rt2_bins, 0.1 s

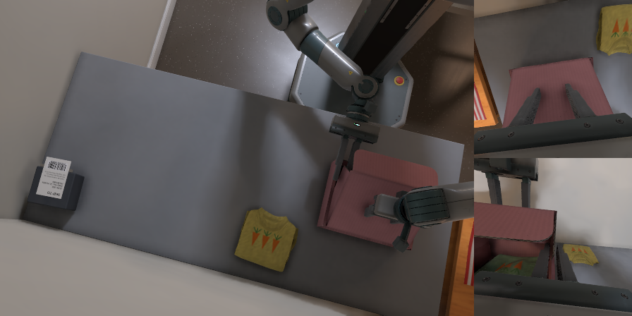R 574 -109 136, 99 -2 -12, -2 -100 -4, 16. L 652 11 165, 3 0 -100, 0 -100 0, 60. Base. Camera 797 -349 1245, -18 -5 -98, -27 96 0

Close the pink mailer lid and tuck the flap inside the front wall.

0 118 128 129 128 128 128 223 128 128 128 128 128 128 136 128 128 128
